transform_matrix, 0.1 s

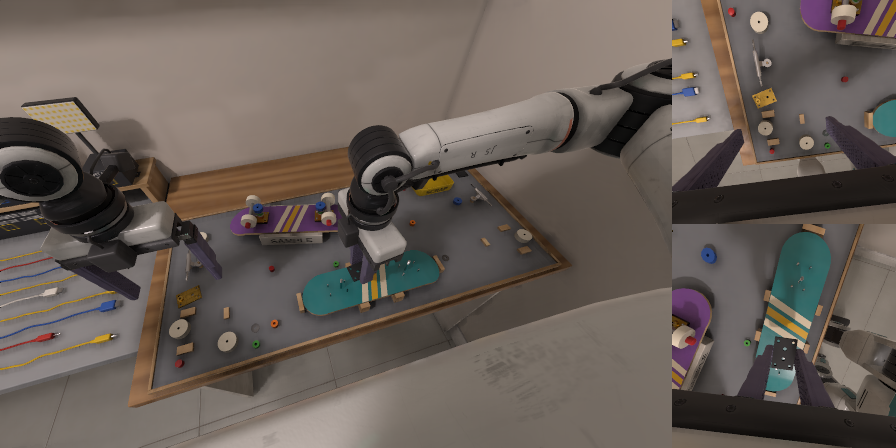R 348 -132 915, 0 -1 -100, -99 -12 0, 34. L 400 200 948, 0 0 -100, 0 -100 0, 128. Base. Camera 142 -21 1347, 59 -17 -79, -28 -96 0
right matrix: 0.125 -0.992 0.001 0.348 -0.992 -0.125 -0.005 -0.132 0.005 0.000 -1.000 0.915; gripper: 0.034
left matrix: 1.000 0.000 0.000 0.400 0.000 -1.000 0.002 0.200 0.000 -0.002 -1.000 0.948; gripper: 0.128
base: 0.000 0.000 0.000

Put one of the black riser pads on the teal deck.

right matrix: 0.026 -1.000 0.003 0.349 -1.000 -0.026 0.003 -0.093 -0.003 -0.003 -1.000 0.911; gripper: 0.024
left matrix: 1.000 0.000 0.000 0.400 0.000 -1.000 0.001 0.200 0.000 -0.001 -1.000 0.947
